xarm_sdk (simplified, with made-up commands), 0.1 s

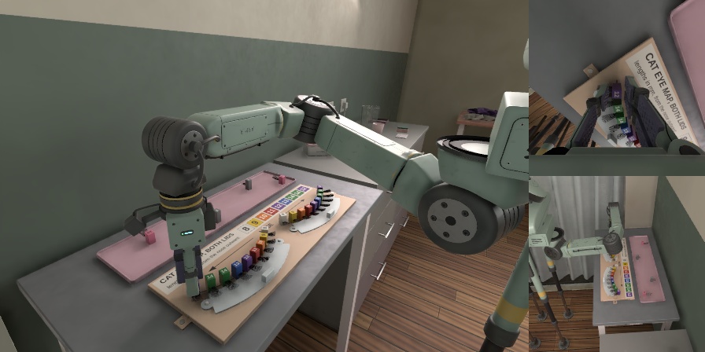R 580 277 36, 0 0 -100, 85 -53 0, 26. Base. Camera 243 509 391, 56 -74 -38, -79 -61 1
arm.set_servo_cartesian([579.7, 276.6, 35.6, -179.9, -0.2, 57.7])
arm.set_gripper_position(182)
base.move(0.0, 0.0, 0.0)

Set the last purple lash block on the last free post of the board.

arm.set_servo_cartesian([579.7, 276.6, 39.6, -179.9, -0.2, 57.7])
base.move(-0.1, 0.0, 0.0)
